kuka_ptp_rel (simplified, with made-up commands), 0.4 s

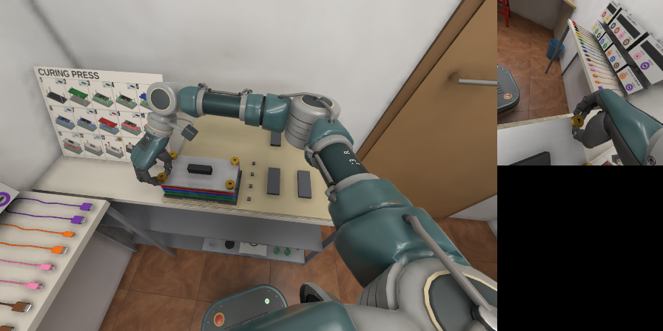R joints 79 16 -83 81 109 -71 -58, 487 123 108, 0 0 -100, -47 88 -1, 19, tips 13 30 123, 25 64 125, 6 64 125, -10 40 62, -21 40 55. Torso joints 605. Base. Head -17 53. Camera 126 -23 568, 57 -18 -80, -29 -96 0

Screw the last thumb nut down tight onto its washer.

PTP_REL {A1 4.79, A2 7.05, A3 -7.91, A4 17.12, A5 -23.72, A6 18.07, A7 52.58}
GRIP(4.1)
SET_thumb({thumb_x 1.2, thumb_y -2.0, thumb_z 1.2})
SET_middle({middle_x -0.7, middle_y -0.4, middle_z 1.2})
SET_ring({ring_x 0.1, ring_y 0.9, ring_z -3.1})
SET_little({little_x -0.7, little_y 0.6, little_z -2.8})
SET_torso({t1 -1.7})
